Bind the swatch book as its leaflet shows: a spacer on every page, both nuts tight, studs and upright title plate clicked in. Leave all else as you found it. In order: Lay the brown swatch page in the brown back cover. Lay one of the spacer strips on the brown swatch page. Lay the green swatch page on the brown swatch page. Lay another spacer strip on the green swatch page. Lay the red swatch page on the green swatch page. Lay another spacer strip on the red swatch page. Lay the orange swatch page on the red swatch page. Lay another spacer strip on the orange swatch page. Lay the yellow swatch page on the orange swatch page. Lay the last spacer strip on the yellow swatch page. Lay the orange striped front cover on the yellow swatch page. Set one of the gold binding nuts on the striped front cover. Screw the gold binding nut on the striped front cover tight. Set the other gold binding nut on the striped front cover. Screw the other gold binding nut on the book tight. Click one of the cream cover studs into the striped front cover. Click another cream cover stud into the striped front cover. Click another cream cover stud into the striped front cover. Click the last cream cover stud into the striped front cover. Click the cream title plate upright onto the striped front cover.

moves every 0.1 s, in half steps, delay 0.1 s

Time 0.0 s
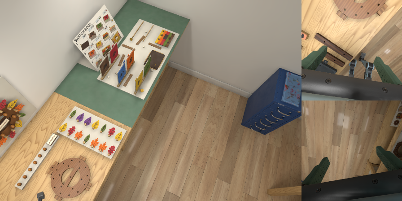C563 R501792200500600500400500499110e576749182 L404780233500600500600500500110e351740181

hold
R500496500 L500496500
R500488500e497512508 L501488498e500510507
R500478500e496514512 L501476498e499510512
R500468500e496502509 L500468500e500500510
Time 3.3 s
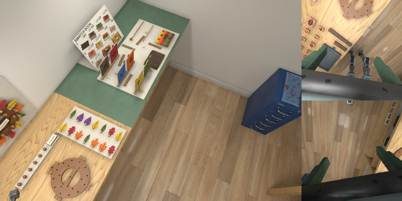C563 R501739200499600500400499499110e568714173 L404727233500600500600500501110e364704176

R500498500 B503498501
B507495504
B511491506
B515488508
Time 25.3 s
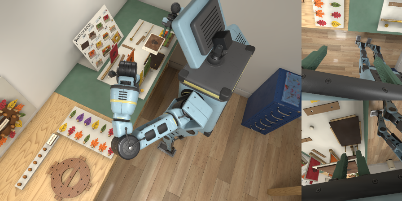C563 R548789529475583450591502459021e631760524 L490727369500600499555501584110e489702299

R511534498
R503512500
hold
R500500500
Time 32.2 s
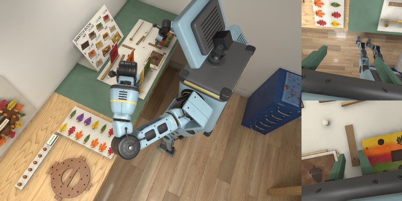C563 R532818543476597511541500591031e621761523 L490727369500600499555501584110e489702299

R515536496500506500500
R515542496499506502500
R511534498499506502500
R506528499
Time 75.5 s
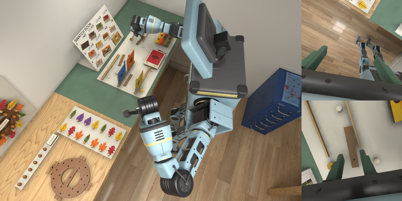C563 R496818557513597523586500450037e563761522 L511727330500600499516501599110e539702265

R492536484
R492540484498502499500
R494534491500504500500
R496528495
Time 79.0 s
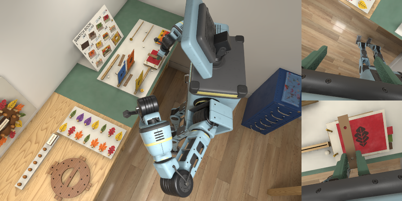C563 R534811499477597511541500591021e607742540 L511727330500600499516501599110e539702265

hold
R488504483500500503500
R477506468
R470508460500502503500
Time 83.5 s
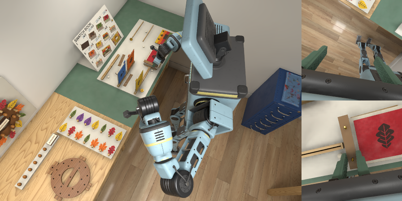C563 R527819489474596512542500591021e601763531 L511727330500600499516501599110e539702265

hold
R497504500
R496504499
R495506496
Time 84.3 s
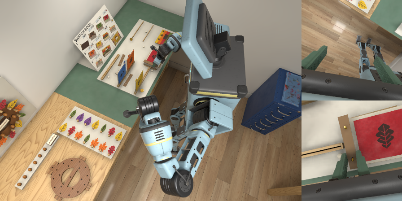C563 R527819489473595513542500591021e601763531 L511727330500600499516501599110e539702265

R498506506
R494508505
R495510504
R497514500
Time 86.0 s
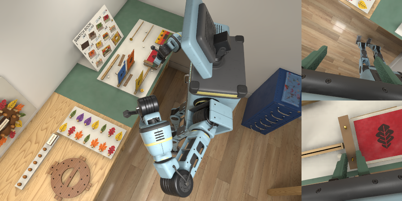C563 R527819489472595514542500591021e602763531 L511727330500600499516501599110e539702265

R503506502
R500506503
R499508502
R500512500
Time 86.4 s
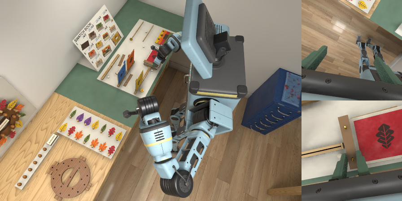C563 R527819489472595513542500591021e602762531 L511727330500600499516501599110e539702265

R502514501
R503516500
hold
hold
R500506500500500500500
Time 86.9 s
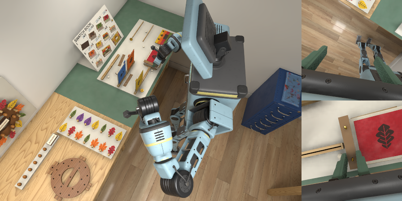C563 R527819489471595514542500591021e602762531 L511727330500600499516501599110e539702265

R499500502
R499498502
hold
R499498502500500503500
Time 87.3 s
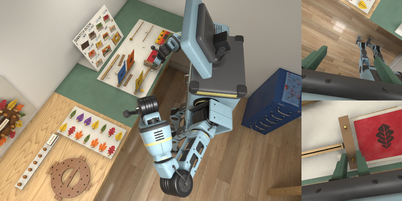C563 R527819489471595513542500591021e602762531 L511727330500600499516501599110e539702266

hold
hold
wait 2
R500504500
R500508500
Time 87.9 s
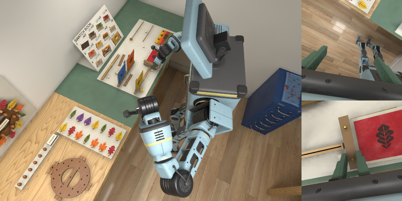C563 R527819489470595513542500591021e602762532 L511727330500600499516501599110e539702265

hold
hold
hold
R502504501
R502502501
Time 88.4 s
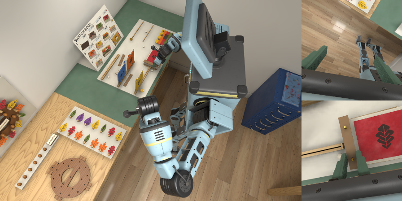C563 R527819489470594514542500591021e602762531 L511727330500600499516501599110e539702265

hold
hold
R502504501
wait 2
R502502501
R502498501
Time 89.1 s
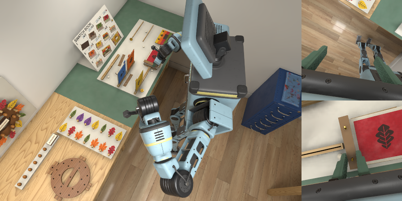C563 R527819489470594513542500591021e602762532 L511727330500600499516501599110e539702265

hold
hold
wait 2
R501502498
R501504498
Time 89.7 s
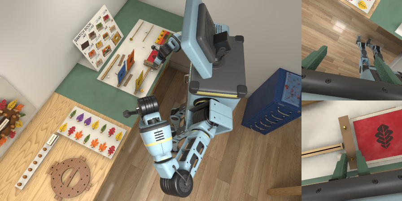C563 R527819489470594514542500591021e602761532 L511727330500600499516501599110e539702265

hold
R500504500
R500504500
hold
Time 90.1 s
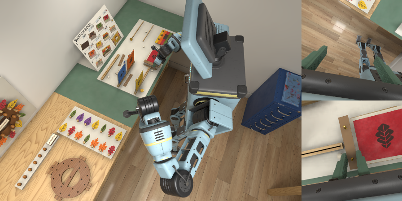C563 R527820489470594514542500591021e603762532 L511727330500600499516501599110e539702265

hold
R500510500
R500518500
R500514500
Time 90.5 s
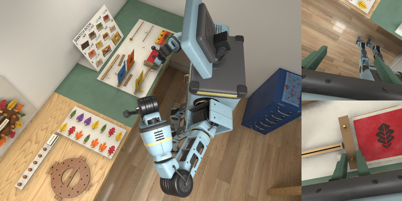C563 R527821489470594514542500591021e603762531 L511727330500600499516501599110e539702265

hold
hold
R500500500500500500510
R500500500500500500507
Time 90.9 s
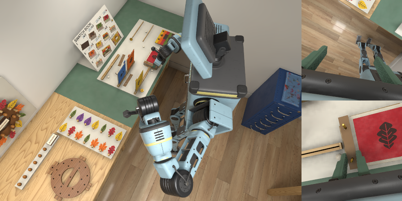C563 R527822489470595514542500591021e603763531 L511727330500600499516501599110e539702265

hold
hold
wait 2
R498476499500500500512
R494448498502500501500
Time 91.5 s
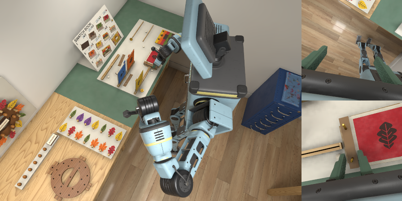C563 R527821489470595513542500591036e603762531 L511727330500600499516501599110e539702265

R469428491506500512500
R442422484510500523500e465524483
R421422478514500531500
R408422476516500535500
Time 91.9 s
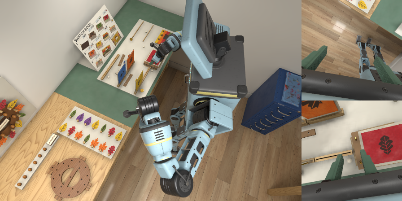C563 R518806487460590518542500591040e598763531 L511727330500600499516501599110e539702265

R406424474518500536500
R408424473517500538500
R412426474515498536500
R418430476515498534500
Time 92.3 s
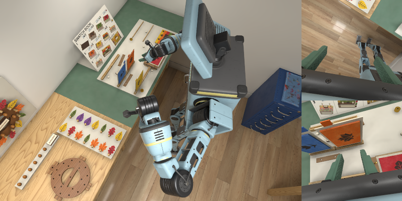C563 R498790481437573529542500591040e584771523 L511727330500600499516501599110e539702266

R436442482512500527500
R455460486510500520500
R476478492
hold
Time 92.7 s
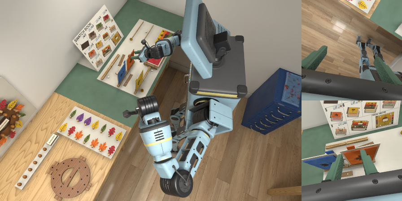C563 R486779477426558534541499591040e572773517 L511727330500600499516501599110e539702265

hold
hold
hold
R486510509501500506500
R472518517502500507500
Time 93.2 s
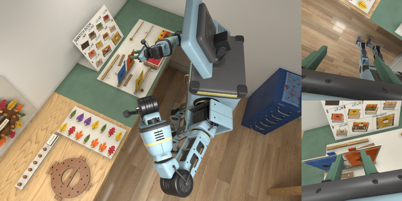C563 R486779477426558534541500591040e572773517 L511727330500600499516501599110e539702265

R472520517502500504500
R477516510500500503500
R481514508
R484512505
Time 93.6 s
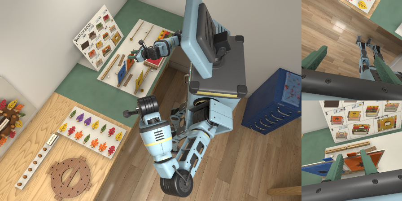C563 R480783481424555535541500591040e573773517 L511727330500600499516501599110e539702265

R490506503
R496502502
hold
hold
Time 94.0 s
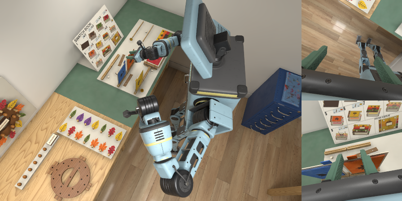C563 R478784482424554535541500591040e572773517 L511727330500600499516501599110e539702265

R500500500500500500460
hold
hold
hold
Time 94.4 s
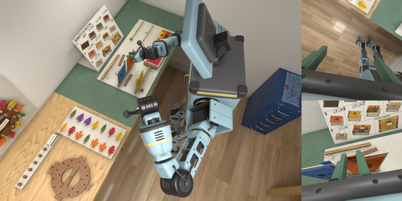C563 R478784482424554535541500591021e572773517 L511727330500600499516501599110e539702265

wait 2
R500484500
R500468500
R501446498
R504452501498500499500e486492499
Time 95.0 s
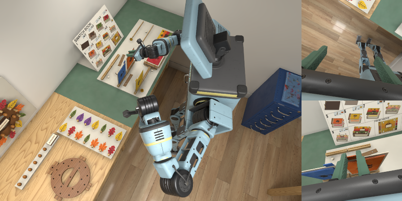C563 R478779482424555534541501591021e571772517 L511727330500600499516501599110e539702265

R512468511488504499500
R525490526474510498500
R540502543458514496500
R550506553446518495500
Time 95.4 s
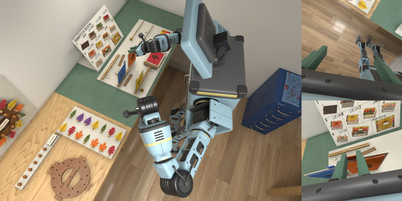C563 R483774487427562528547516587021e575770521 L511727330500600499516501599110e539702265

R558508556440522493500
R559508555439524491500e589478538
R558512556440526487500e587478531
R558516556441526485500e584480521
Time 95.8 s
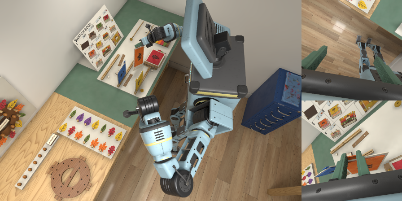C563 R494776497433573511560545566021e589766528 L511727330500600499516501599110e539702265

R558522556443528482500e577488511
R558522556444530481500e568498499
R558524556445532476500e554508491
R558526556448532473500
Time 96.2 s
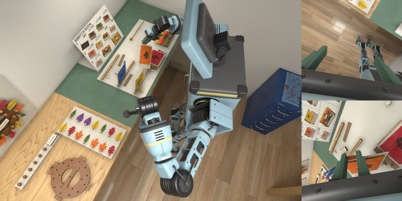C563 R507780509444582491577556529021e606763530 L511727330500600499516501599110e539702265

R559528557450532470500
R559526557451532468500
R561524561452532464500
R563520563455532461500
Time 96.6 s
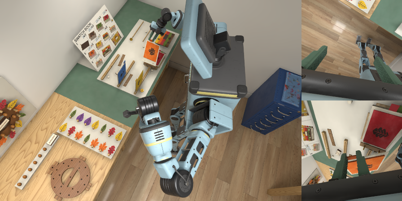C563 R520786521458586470591540489021e614765528 L511727330500600499516501599110e539702265

R561518561459530459500
R558520559462528461500e501472518
R542530544472520471500e504470518
R524540525483512482500e506482509
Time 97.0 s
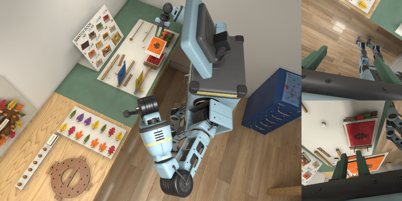C563 R532790534474583451592507462021e616761530 L511727330500600499516501599110e539702265

R510528510
hold
hold
hold
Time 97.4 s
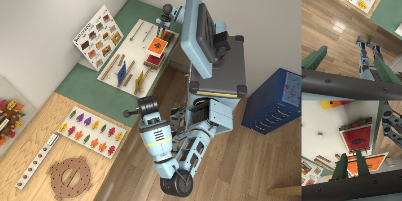C563 R534795536476582448591500459021e616759531 L511727330500600499516501599110e539702265

R498528493
R494556485501502498500
R492570484
R492568487
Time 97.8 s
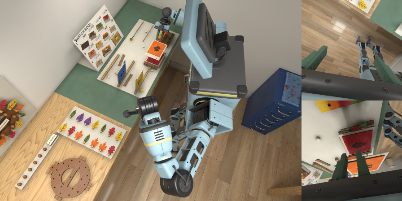C563 R534803534477582448591500458021e616761530 L511727330500600499516501599110e539702265

R496562492
R500546497
R500526500
R500508500
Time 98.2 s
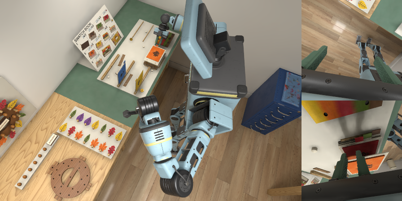C563 R533815533477582448591500458021e615766527 L511727330500600499516501599110e539702265

hold
hold
R502502501
R502504501
R502508501
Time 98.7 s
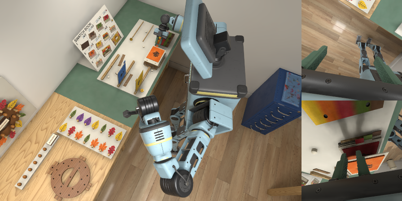C563 R533815533476582449591500458021e615766527 L511727330500600499516501599110e539702265

R500510500
R500510500502500501500
R500510500503500500500
R500512500504500498500
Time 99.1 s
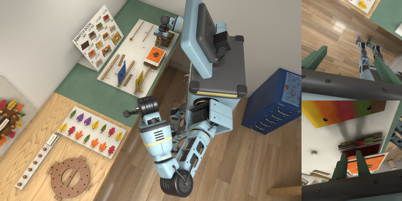C563 R533817533476583449591500458021e615767526 L511727330500600499516501599110e539702265

R500512500
R498508499503500500500
R496502499
R500500497
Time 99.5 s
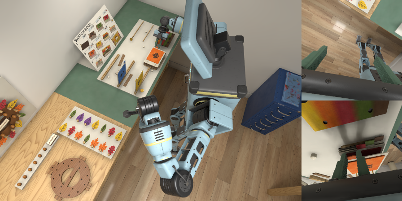C563 R533819533477584451591500458021e615767526 L511727330500600499516501599110e539702265

R505500496
R507502500
R504500505
R499500504
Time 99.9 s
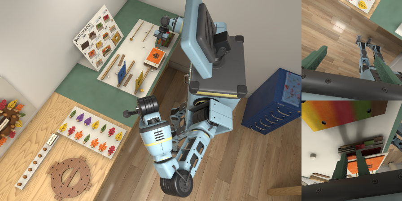C563 R533820533477584451591501458021e616767526 L511727330500600499516501599110e539702265

R495500504
R494500501
R496502499
R500510497
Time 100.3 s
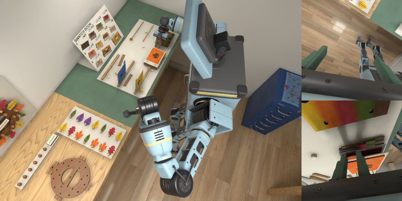C563 R533820533477584451591500459021e614767526 L511727330500600499516501599110e539702265

R503518500
R503514500
hold
hold
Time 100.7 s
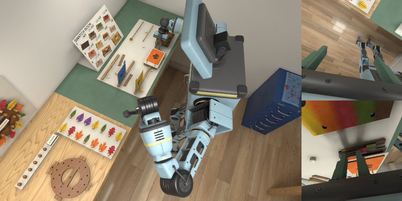C563 R533822533477584451591500458021e614768526 L511727330500600499516501599110e539702265

R500500500500500500513
hold
hold
hold
